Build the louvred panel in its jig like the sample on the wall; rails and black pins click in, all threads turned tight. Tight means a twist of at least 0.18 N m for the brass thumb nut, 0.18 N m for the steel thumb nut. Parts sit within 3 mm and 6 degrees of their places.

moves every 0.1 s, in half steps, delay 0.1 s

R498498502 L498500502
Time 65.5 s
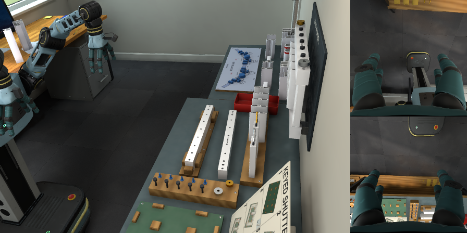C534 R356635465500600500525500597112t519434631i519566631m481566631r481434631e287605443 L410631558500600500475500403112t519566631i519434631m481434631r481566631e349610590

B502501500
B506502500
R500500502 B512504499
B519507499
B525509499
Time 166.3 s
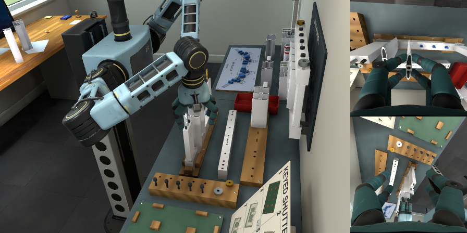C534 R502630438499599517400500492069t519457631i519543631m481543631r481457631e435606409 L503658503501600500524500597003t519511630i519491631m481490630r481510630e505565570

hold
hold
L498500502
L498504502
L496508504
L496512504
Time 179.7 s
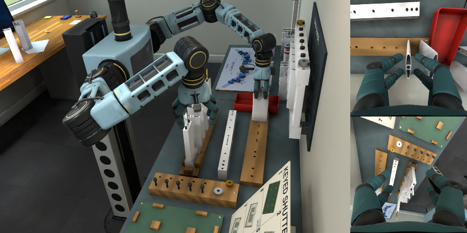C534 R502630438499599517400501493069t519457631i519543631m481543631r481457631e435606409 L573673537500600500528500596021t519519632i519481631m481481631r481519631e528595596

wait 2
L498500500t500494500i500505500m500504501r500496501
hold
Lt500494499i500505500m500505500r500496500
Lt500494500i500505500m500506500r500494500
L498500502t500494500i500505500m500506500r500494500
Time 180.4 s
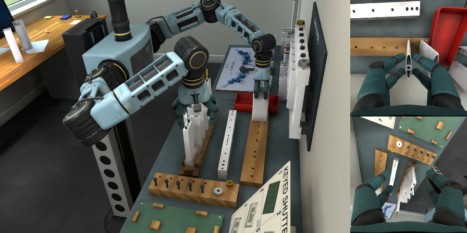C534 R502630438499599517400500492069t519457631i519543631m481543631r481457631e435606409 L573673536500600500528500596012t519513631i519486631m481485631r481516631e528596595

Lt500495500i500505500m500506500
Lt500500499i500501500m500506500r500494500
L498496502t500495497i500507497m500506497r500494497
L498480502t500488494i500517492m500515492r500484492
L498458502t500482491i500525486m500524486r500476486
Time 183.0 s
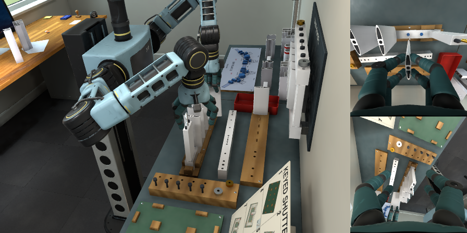C534 R502630438499599517400500492069t519457631i519543631m481543631r481457631e435606409 L520656528501600499531501595003t519508631i519489631m481491631r481510631e517576602

L462516511
hold
L492504504
hold
hold
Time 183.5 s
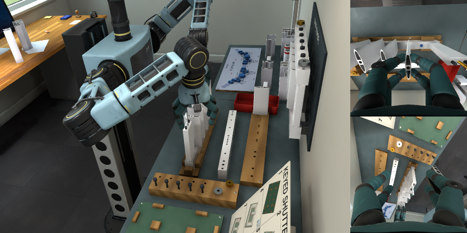C534 R502630438499599517400500492069t519457631i519543631m481543631r481457631e435606409 L511658531500600499531501595003t519508631i519489631m481491631r481510631e516575602

hold
L498500502
L498504502
L498508502500502500500t499484493
L498512504
L498512504
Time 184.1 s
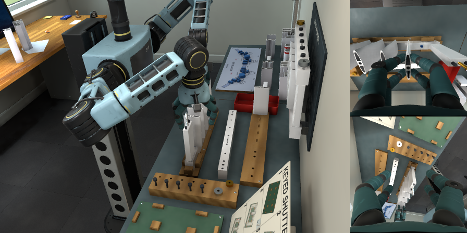C534 R502630438499599517400501493069t519457631i519543631m481543631r481457631e435606409 L511659531500600499531501595003t519508631i519489631m481491631r481510631e517575602

L498512502
L498512502e500496492
L498512502e500494490
L500512502e498494492
L500512502e498496492
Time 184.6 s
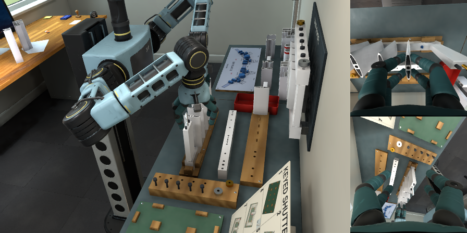C534 R502630438499599517400501492069t519457631i519543631m481543631r481457631e435606409 L511662531500600499532501595003t518509631i519489631m481491631r481510631e517575601

L500512502e498496492
L498512502e498496492
L498510502e500496492
hold
L498498502
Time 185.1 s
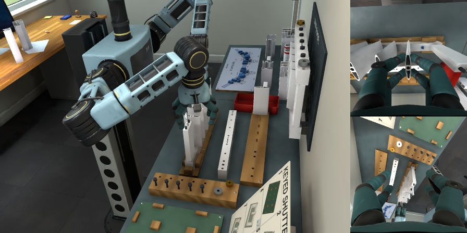C534 R502630438499599517400500492069t519457631i519543631m481543631r481457631e435606409 L511664531500600499532501595003t518508631i519489631m481491631r481510631e517574599

hold
hold
hold
hold
L498500504
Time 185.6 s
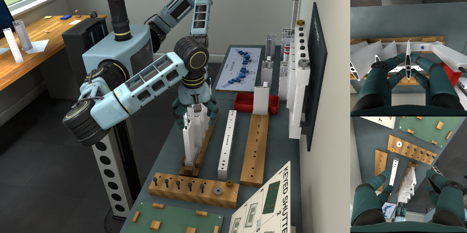C534 R502630438499599517400500492069t519457631i519543631m481543631r481457631e435605409 L511664531500600499532501595003t518509631i519489631m481491631r481510631e517574599

hold
hold
L500498502t500489495i500519491m500518491r500483491
Lt500497499i500506498m500505498r500495498
Lt500501500i500499500m500499500r500501500
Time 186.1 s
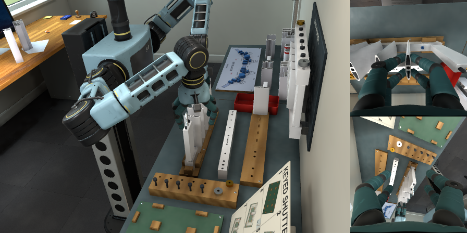C534 R502630438499599517400501492069t519457631i519543631m481543631r481457631e435605409 L511664531500600499532501595003t518509631i519489631m481490631r481510631e517574599

L498494502t500503500i500497500m500497500r500503500
L498474504t500506500i500495500m500495500r500505500
L506454506t500510499i500491499m500491499r500509499
L538452513t500508500i500494500m500493500r500507500
L572464523500498500500t500504500i500497500m500496500r500504500
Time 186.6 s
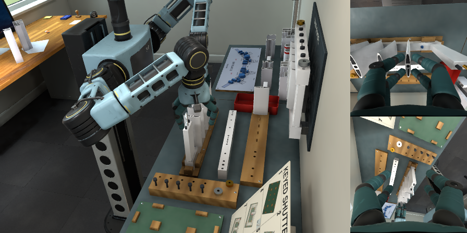C534 R502630438499599517400500492069t519457631i519543631m481543631r481457631e435605409 L511661531500600499532501595015t519515631i519483631m481485631r481515631e516573601

L604484531
L621498538i500501500
L629508540502498500500
L633512540
L633514540502498498500
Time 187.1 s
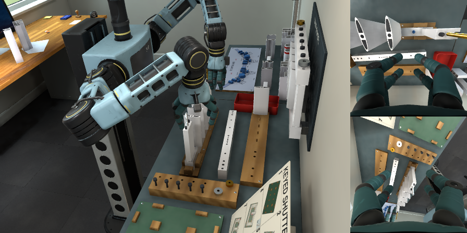C534 R502630438499599517400501493069t519457631i519543631m481543631r481457631e435605409 L530657536499600499531501595022t519519631i519481631m481481631r481519631e517578608

L633514540
L635514542500496498500
L633514540
L629516540e528548482
L622522536502498496500e530552474
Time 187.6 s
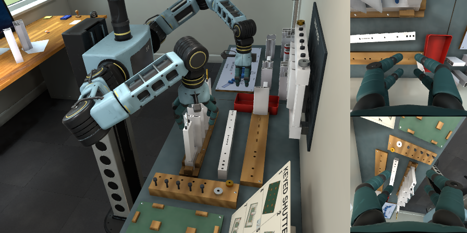C534 R502630438499599517400501493069t519457631i519543631m481543631r481457631e435605409 L557659543498600499529501596022t519519631i519481631m481481631r481519631e521585609

L596540529e526550476
L564556521e522542476
L534564512
L514560506
L504542502
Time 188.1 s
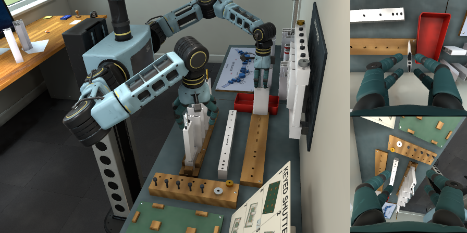C534 R502630438499599517400501492069t519457631i519543631m481543631r481457631e435606409 L575668548499600500529500596022t519519631i519481631m481481631r481519631e526594605

hold
hold
hold
hold
L498500502t500495500i500505500m500505500r500496500
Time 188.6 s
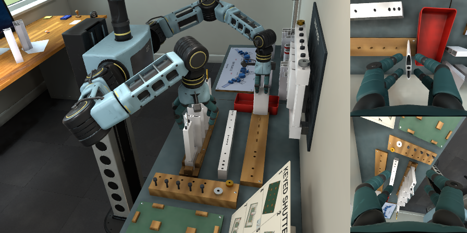C534 R502630438499599517400501492069t519457631i519543631m481543631r481457631e435606409 L576673548500600500529500596022t519519631i519481631m481481631r481519631e527596604

hold
Lt500495500i500505500m500505500r500496500
Lt500495500i500506500m500505500r500496500
Lt500495500i500505500m500505500r500496500
Lt500495500i500505500m500505500r500496500
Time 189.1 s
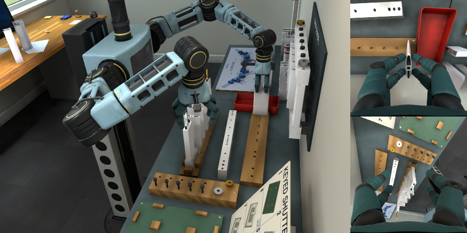C534 R502630438499599517400500492069t519457631i519543631m481543631r481457631e435606409 L576673548500600500529500596009t519513631i519487631m481487631r481514631e527596604

Lt500499500i500501500m500505500r500496500
Lt500499499i500502499m500501500r500499500
Lt500493497i500512495m500510496r500491496
Lt500486494i500521490m500518490r500481491
L500496502t500482491i500526485m500525485r500475486
L498478502m500524486r500476487
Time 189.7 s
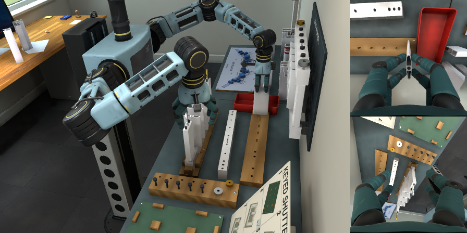C534 R502630438499599517400500492069t519457631i519543631m481543631r481457631e435606409 L576673548500600500529500596004t519510631i519490631m481491631r481511631e527597604

L498458502m500523487
L498444502t500484492i500525486
L498444500
L498458500
hold
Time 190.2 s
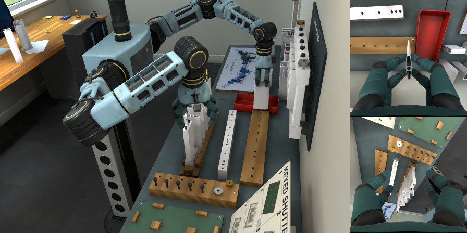C534 R502630438499599517400500492069t519457631i519543631m481543631r481457631e435606409 L576665548500600500529500596003t519509631i519490631m481491631r481511630e526594605

hold
hold
hold
L474490498
L446482491
L412472483
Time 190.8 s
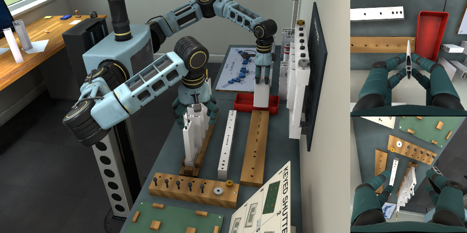C534 R502630438499599517400500492069t519457631i519543631m481543631r481457631e435606409 L576663548500600500529500596003t519509631i519490631m481491631r481511630e526593605

L386464476500502500500
L370460474
L362458472500504500500e472460524
L360458472e472458518
L358458474e472458512
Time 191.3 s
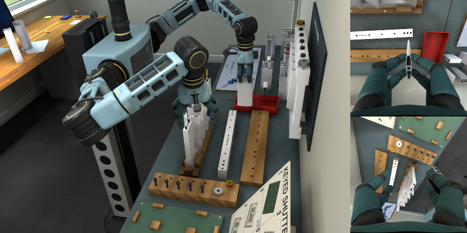C534 R502630438499599517400500492069t519457631i519543631m481543631r481457631e435606409 L555656544501600500530500596003t519509631i519490631m481491631r481511630e521586611

L356464486500502502500e470464516
L356472500
L364484516
L378496526
L410514525
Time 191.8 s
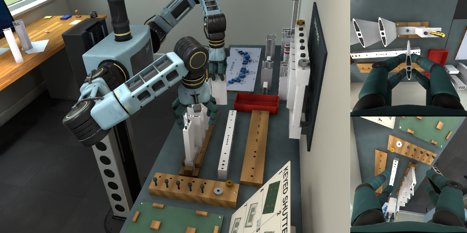C534 R502630438499599517400500492069t519457631i519543631m481543631r481457631e435606409 L527650541502600500531499595003t519509631i519490631m481491631r481511630e514579615

L442532517
L470546510
L486548504
L494534502
L496518502
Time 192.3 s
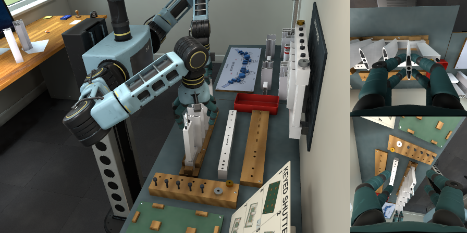C534 R502630438499599517400500492069t519457631i519543631m481543631r481457631e435606409 L515656544501600500531500595003t519509631i519490631m481491631r481511630e514579617

hold
hold
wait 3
L500500502
L498504502
L498508504
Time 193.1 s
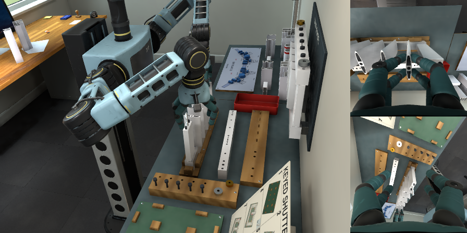C534 R502630438499599517400500492069t519457631i519543631m481543631r481457631e435606409 L514658544501600500531500595003t519509631i519490631m481491631r481511630e514580617

L498510502500502500500
L498512502
L498512502
L498512502
L498512502
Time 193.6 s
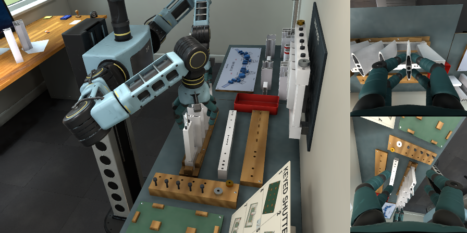C534 R502630438499599517400500492069t519457631i519543631m481543631r481457631e435606409 L514660544500600500532500595003t519509631i519490631m481491631r481511630e515580616

L498512502
L498512502
L498512502
L498512502
L498512502
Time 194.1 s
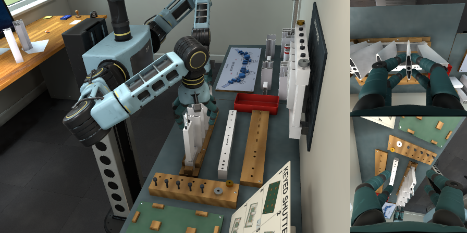C534 R502630438499599517400500492069t519457631i519543631m481543631r481457631e435606409 L514663544500600500532500595003t519509631i519490631m481491631r481511630e516581616

hold
hold
L498498502
hold
hold
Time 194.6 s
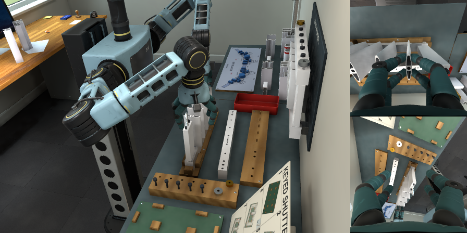C534 R502630438499599517400501493069t519457631i519543631m481543631r481457631e435606409 L514664544501600500532500595003t519509631i519490631m481491631r481511630e516581615

hold
L498500502
hold
Lt500492496i500513494m500512494r500488494
L500498502t500501500i500499500m500499500r500501500
Lt500502500i500498500m500498500r500502500
Lt500504500i500496500m500496500r500504500
L498484502t500510500i500490500m500489500r500510500
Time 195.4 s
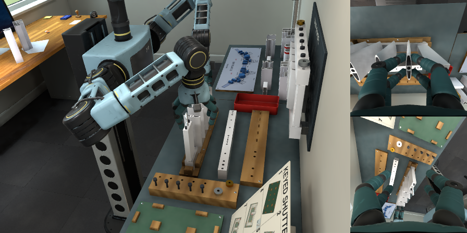C534 R502630438499599517400501492069t519457631i519543631m481543631r481457631e435606409 L514664544500600500532500595007t519511631i519488631m481489631r481513631e516581616

L498460502t500520500i500480499m500479500r500520500
L498432502t500517500i500483500m500482500r500516500
L498410502t500510500m500489500r500510500
L510410492500514500500i500496500
L532430476500536500500
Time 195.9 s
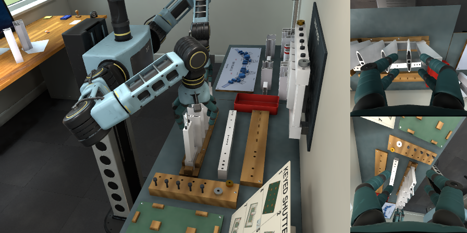C534 R502630438499599517400500492069t519457631i519543631m481543631r481457631e435606409 L514655544501600500532500595044t519531631i519470631m481470631r481530631e514579618

L555460461500562500500m500499500
L573488447500584500500
L579508441500594500500
L579520439500600500500e541526435
L573534443500600500500
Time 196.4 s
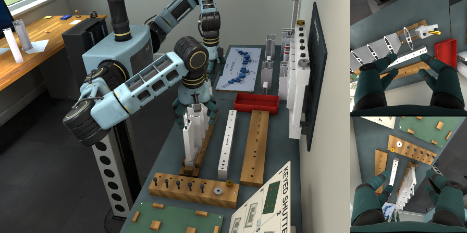C534 R502630438499599517400500492069t519457631i519543631m481543631r481457631e435606409 L525647536500600500567500574045t519531631i519469631m481469631r481531631e517580612

L565550449500598498500
L551572457498592498500
L534596466498582498500
L520614476498574498500
L506622484498566498500
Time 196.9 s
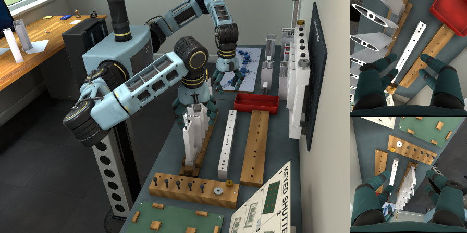C534 R502630438499599517400501493069t519457631i519543631m481543631r481457631e435606409 L537658526499600500598501518045t519531631i519469631m481469631r481531631e525588600

L498614488498558498500
L496596492498548498500
L496570496498534498500
hold
hold
